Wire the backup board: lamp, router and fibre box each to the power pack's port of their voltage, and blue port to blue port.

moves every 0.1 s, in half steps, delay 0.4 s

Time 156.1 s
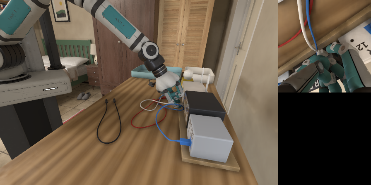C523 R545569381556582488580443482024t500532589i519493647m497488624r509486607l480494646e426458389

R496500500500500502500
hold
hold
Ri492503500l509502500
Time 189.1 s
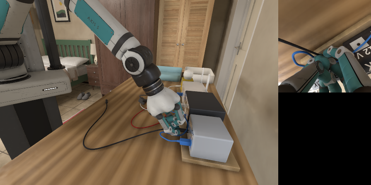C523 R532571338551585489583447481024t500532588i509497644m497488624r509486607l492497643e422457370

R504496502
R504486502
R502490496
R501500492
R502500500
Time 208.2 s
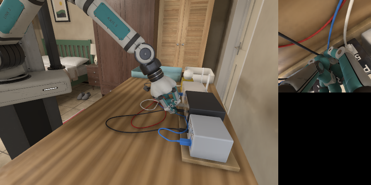C523 R537571369551585488583447481024t500532588i509499644m497488624r509486607l492499643e424456384

R508488501
R506492495
R505500489
R506502497
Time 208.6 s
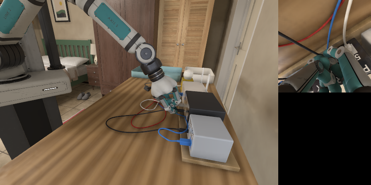C523 R538571369551585488583448481025t500532589i508497644m497488624r509486607l492497644e424457384

R509496507
R508492501
R505492489
R505498493
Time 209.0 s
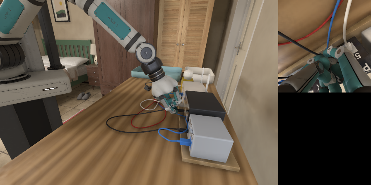C523 R538571368551585488583448481024t500532588i508496644m497488624r509486607l492496644e424457383

R506504503
R508500503
R506494497
hold
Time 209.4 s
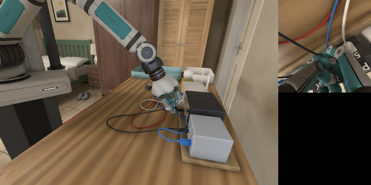C523 R539570368551585488583448481025t500532589i508496644m497488624r509486607l492496644e424457383

R504494498
hold
hold
R504500500
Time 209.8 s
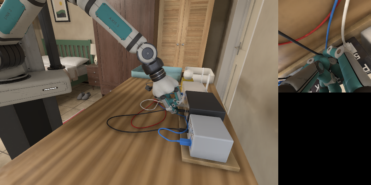C523 R539570369551585488583447481024t500532588i508496644m497488624r509486607l492496644e425457384

R504504500
R506496501
R506488501
R504492496
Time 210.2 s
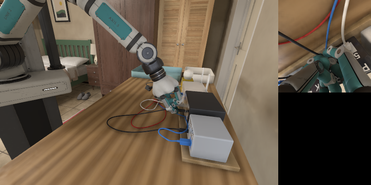C523 R539570369551585488583448481024t500532589i508496644m497488624r509486607l492496644e425457384

R503500490
R504500498
R505496510
R501494506
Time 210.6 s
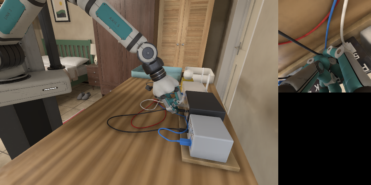C523 R540570369551585488583448481024t500532588i508496644m497488624r509487607l492496644e425457384

R496494498
R496496496
hold
hold
